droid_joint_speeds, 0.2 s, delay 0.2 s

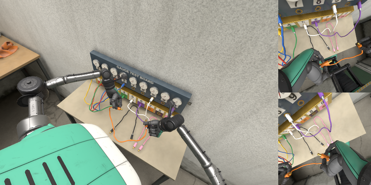R joints 71 47 -67 117 91 -78 133, 391 -4 256, -24 86 -46, 30 -38 -87, 2, tips 18 36 105, 18 59 107, 7 46 62, -10 43 55, -22 42 51. L joints 97 64 -96 102 122 -82 54, 383 173 265, -72 -51 -47, -59 9 81, 3, tips 18 -34 105, 18 -59 107, 6 -45 62, -10 -44 56, -22 -42 51. Torso joints 320. Base. Camera 46 -104 967, 58 26 -77, 50 -86 8

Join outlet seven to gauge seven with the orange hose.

[-0.37, -0.05, 0.00, -0.14, -0.23, 0.68, 0.46, 1.00, 0.000, 0.000, 0.000, 0.000, 0.000, 0.000, 0.000, 0.000, 0.000, 0.000, 0.000, 0.000, 0.000, 0.000, 0.000, -0.01, 0.35, 0.02, 0.38, -0.23, 0.46, 0.89, 1.00, 0.000, 0.000, 0.000, 0.000, 0.000, 0.000, 0.000, 0.000, 0.000, 0.000, 0.000, 0.000, 0.000, 0.000, 0.000, 0.000, 0.000, 0.000, 0.00]
